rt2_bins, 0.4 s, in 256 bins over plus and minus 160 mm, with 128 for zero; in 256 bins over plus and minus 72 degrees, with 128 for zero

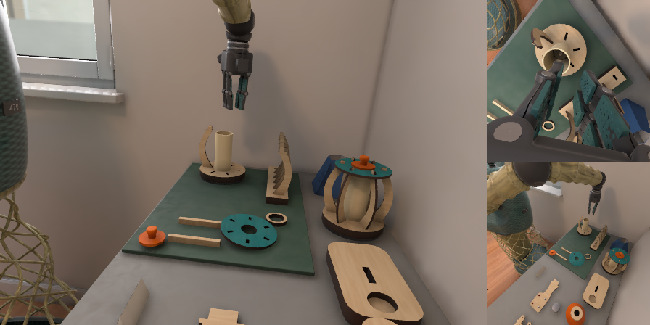R 690 246 251, -1 0 -100, 95 32 -1, 25. Camera 623 -708 389, 11 94 -32, 99 -9 7

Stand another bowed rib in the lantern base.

0 175 123 130 128 127 52 198
